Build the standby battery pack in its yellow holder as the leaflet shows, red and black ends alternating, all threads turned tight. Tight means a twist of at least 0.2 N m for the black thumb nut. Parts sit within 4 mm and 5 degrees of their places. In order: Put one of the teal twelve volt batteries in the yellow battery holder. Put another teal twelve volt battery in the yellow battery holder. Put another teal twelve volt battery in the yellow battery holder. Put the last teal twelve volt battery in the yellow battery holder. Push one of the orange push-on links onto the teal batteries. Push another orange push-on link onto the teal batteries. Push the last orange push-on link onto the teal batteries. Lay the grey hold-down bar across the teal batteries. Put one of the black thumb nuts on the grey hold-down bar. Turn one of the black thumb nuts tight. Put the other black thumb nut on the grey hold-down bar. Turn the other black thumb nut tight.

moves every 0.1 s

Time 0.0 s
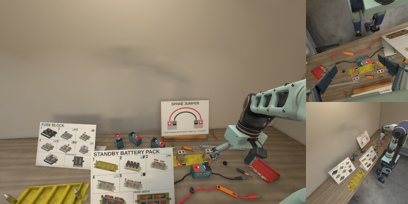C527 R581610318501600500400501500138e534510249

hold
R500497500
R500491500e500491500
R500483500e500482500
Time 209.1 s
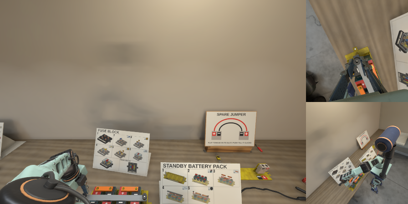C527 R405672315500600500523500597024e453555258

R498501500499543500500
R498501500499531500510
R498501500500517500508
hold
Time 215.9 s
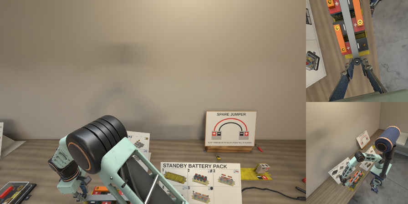C527 R405672316500600500494500400024e468546288

R498501499500552500500e490499481
R498501500500552500500
R498501500500553500500
R498501500500553500500
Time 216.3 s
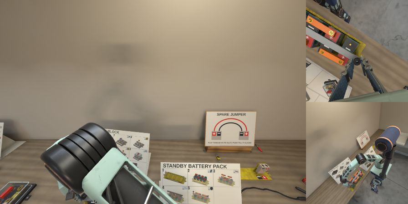C527 R405672316500600500431500427024e464546281

R499501500500553500500
R499501500500553500500
R499501500500552500500
R499501500499552500500
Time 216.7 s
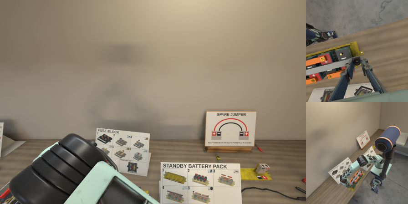C527 R405672316500600500400500500024e461547274

R499501500499552500500
R499501500500553499500e490507482
R499501500500552499500
R499501500500551499500
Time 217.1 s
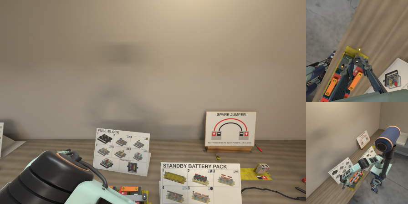C527 R405672316500600500438500578024e458550268

R500502500500552499500
R500502500500552499500
R500502500500554499500
R500502500499553499500e492512484
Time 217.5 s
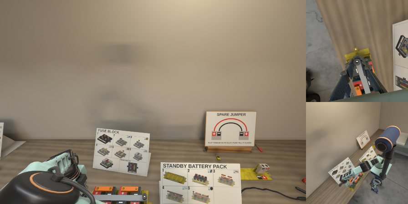C527 R405672316500600500513500599024e455553261

R500502500499551500500
R500502499500543499500
R500502499500532499510
R500502499500517500508
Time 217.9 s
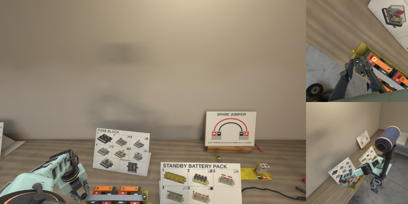C527 R405672315500600500565500576030e452557256

R500501499500505500500
hold
R500500501500498500500
R500501500500487500500
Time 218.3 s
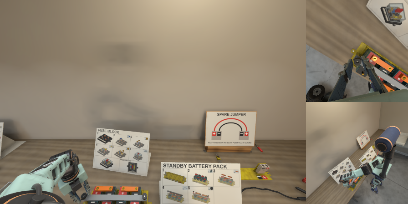C527 R405672316499600500564500577032e452557256

R501500500500475500500
R501500501500462500500
R500500500500452500500
R500499500500448500500
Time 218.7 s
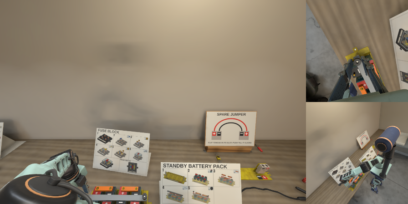C527 R405672316500600500507500600032e454554260

R500500500501448500500e506493511
R500500500500447501500
R500500500500447501500
R501499501500448500500
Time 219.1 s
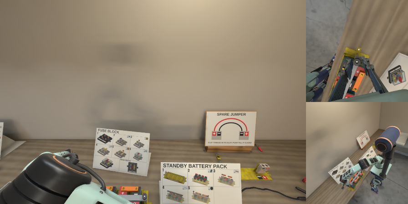C527 R405672316500600500433500574032e457550266

R500500500500448500500
R500500499500447500500
R500499500500447501500e506495512
R500500500500448501500
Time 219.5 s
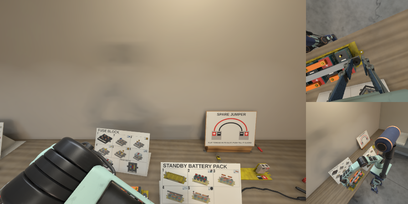C527 R405672316500600500400500502032e460548273

R500501500500448500500
R500500500500448500500
R500499500500448501500
R500499500500448501500
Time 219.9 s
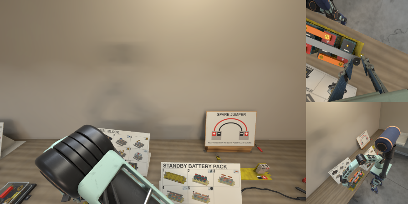C527 R405673315500600500422500438032e464547280

R500500500501447500500
R500500500501448500500
R500500500500447500500
R501500501500448500500
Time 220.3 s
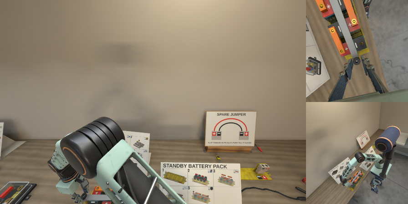C527 R405672316500600500491500400032e467546287

R501501500500447500500
R500500499500448500500
R500500500500448500500
R500500501500449500500
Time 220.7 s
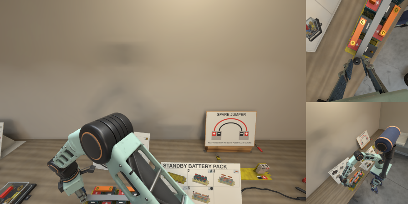C527 R405673315500600500566500425032e471547294

R500500500500447500500e507503513
R500500500500447500500
R500500499500448500500
R500500500500447500500
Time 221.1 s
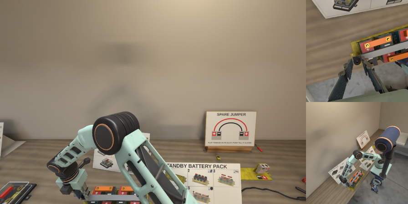C527 R405672315500600500600500505032e474549300

R500500500500448500500
R500500500500447501500
R500500500500447500500
R500500500500448500500
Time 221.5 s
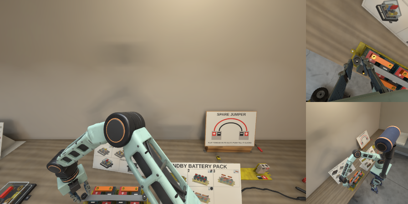C527 R405672315500600501564500577032e477552307

R500501500500450500500
R501500501500459500500
R500500500500468500500
R499500500500482500500
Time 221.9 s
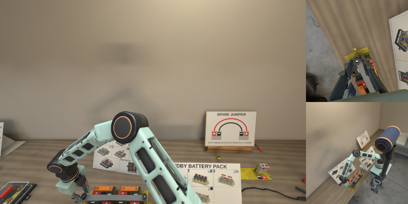C527 R405672315500600500513500599032e480556312

hold
hold
R501500500499500500478
hold
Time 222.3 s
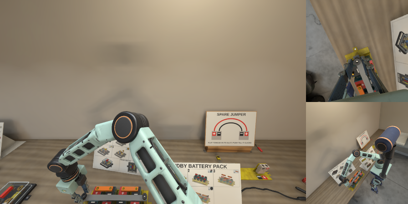C527 R405672316500600500511500599030e480556313

hold
hold
hold
hold
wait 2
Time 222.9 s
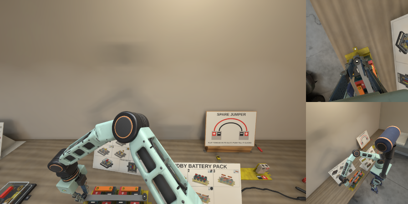C527 R405672316500600500511500599024e480556313

R499500500501512500500
R499500500500526500500
R499500500500539500500
R500501500500547500500e492490484
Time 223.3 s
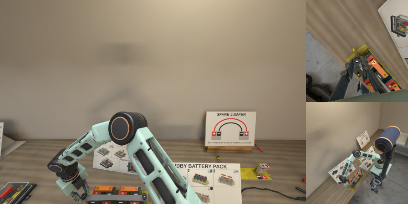C527 R405672316500600500545500589024e479554310

R499501500500551500500
R499501500500550500500
R499501500500551500500
R499501500500552499500
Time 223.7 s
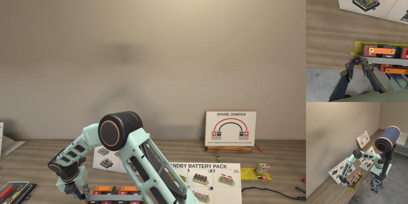C527 R405672316499600500598501522024e476550303

R499501500500552499500
R499501500500551500500
R499501500500552500500
R499501500500552499500
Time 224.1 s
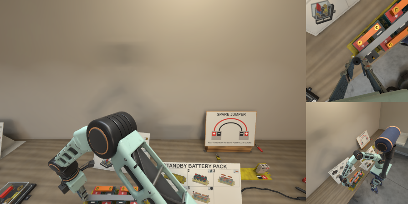C527 R405672316499600500589500454024e472548297

R499501500500551499500
R499501500500551499500
R499501500500551500500
R499501499500551500500
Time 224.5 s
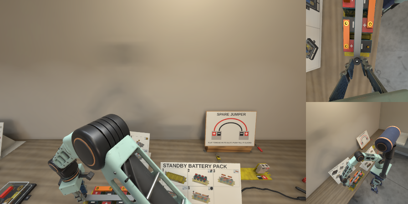C527 R405672316500600500521500402024e469547291

R499501499500551500500
R499501500500552500500e490500482
R499501500499551499500
R499501499499550499500
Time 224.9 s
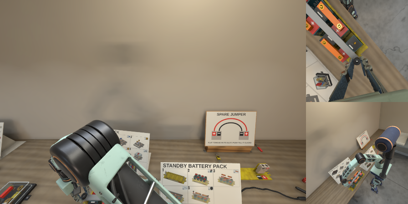C527 R405672316500600500446500416024e466547284

R499501499500551500500
R499501499500552500500
R499501499500551500500
R499501499500551500500
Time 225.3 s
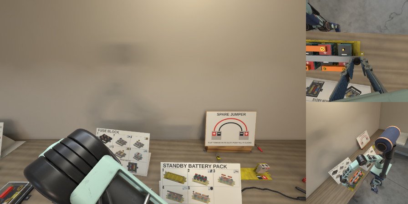C527 R405672316500600500404500471024e462547277

R499502499500551500500
R499502499500550500500e490505482
R499502499500551500500
R499502499500552499500
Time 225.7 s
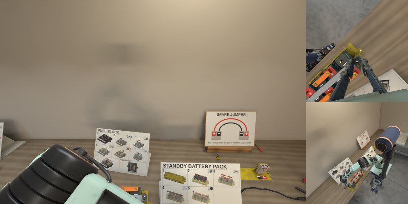C527 R405673316500600500416499554024e459549270

R499502499499552499500
R499502499499551500500
R499502499500544500500
R499502499500537499500
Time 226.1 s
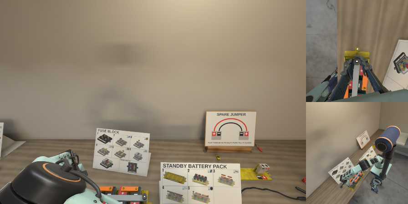C527 R405673316500600500473500596024e456552264

R499502499500526499500
R499502499500518500500
R499502499500514500500
R499502500499513500500
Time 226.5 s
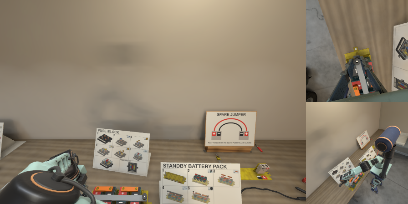C527 R405673316500600501498499600024e455553261

R499502500499514500500
R499502500500513500500
R499502499500511500500
R499502499500508500500e498504496
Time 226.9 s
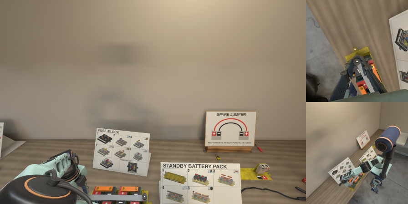C527 R405673316500600500517500599024e454554260

hold
hold
hold
R500502500499504500500
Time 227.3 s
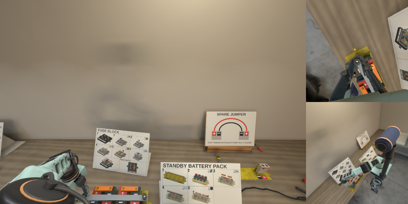C527 R405672316500600501521499598024e454554259

R500502499499507500500
R500502499500507500500
R500502499500506500500
hold
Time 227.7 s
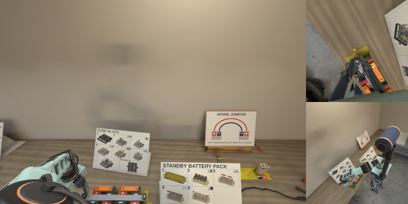C527 R405672316500600501529499596025e454555259

hold
R500502499499503500500
R500502499499506500500
R501502499499506500500
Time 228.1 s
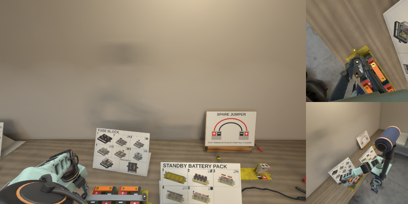C527 R405672316500600500534500594025e453555259

R501502499500505500500
hold
hold
R501502499499507499500
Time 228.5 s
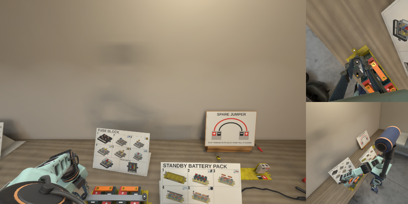C527 R405672316499600501539500592025e453555258

R501502499499513499500
R500502499500515500500
R500502499500515500500
R501501498499515499500
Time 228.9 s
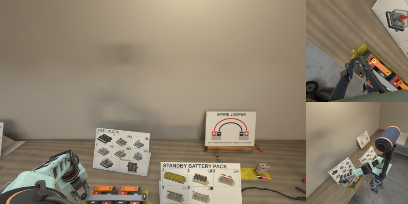C527 R405672316499600501559500581024e453556257

R501501498499515499500
R500501499499512500500
R500501499500509500500
R499501499500505500500
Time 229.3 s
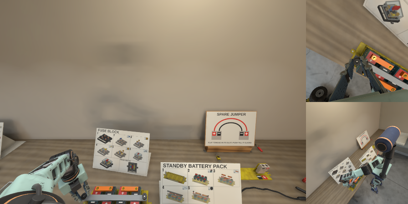C527 R405672316500600501570500571024e452557256

hold
hold
R499501499499501500515
hold
hold
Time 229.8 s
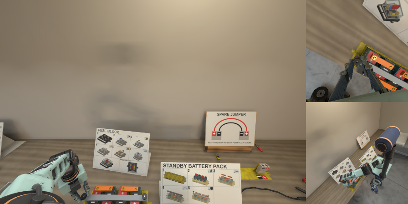C527 R405672316500600500571500570030e452557256

hold
hold
hold
R501494500
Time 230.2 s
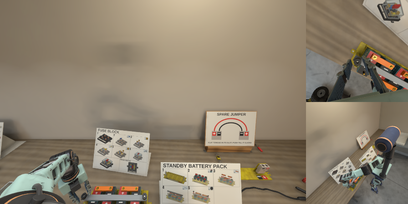C527 R405673316500600500571500570039e452557256

R501484500
R500471499500498500500e507487493
R500460498501495500500
R500455494500489500540
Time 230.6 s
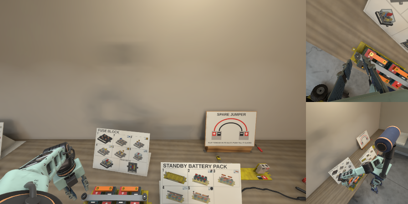C527 R405658315500600500567500574039e455552253

R500453490500483500540
R500459489500480500540
R500466488500480500540
R500477491500484499531
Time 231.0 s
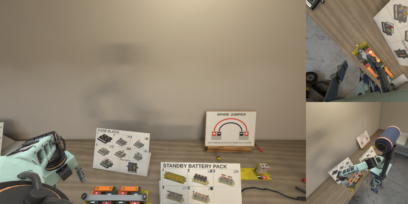C527 R405641310499600500543500590079e463541251

R500486494500489499500
R500492496500494500500
R500496497500497500500
R500498499
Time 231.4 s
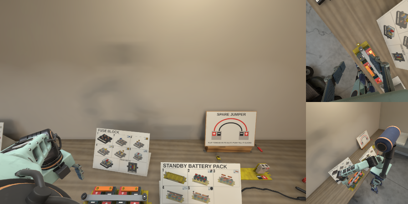C527 R405638308500600501535500594089e466538250

R499500500499499500500
R500500500
hold
hold
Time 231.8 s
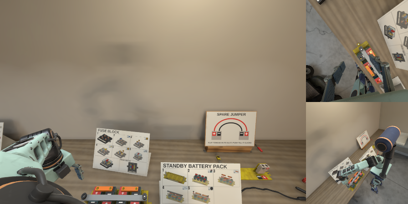C527 R405638308499600500535500594089e466538251

hold
hold
hold
hold
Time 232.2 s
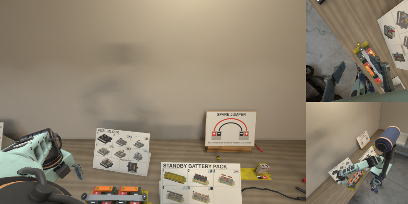C527 R405638308499600500535500594089e466538251

hold
hold
hold
hold
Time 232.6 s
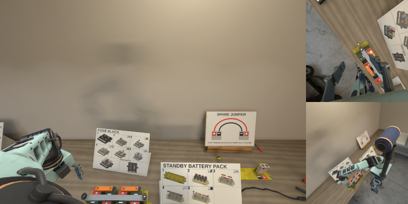C527 R405638308499600500535500594089e466538251

done
